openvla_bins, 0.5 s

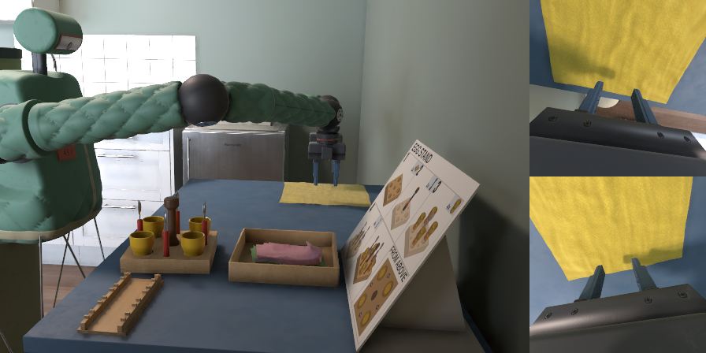R 189 16 1563, -1 98 22, 99 3 -10, 49. L 208 -29 1758, -2 97 23, -99 -4 10, 51. Base. Camera 419, 2 -98 -22

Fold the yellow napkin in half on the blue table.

128 160 136 128 128 129 113 128 161 136 126 128 129 118 128 128 128
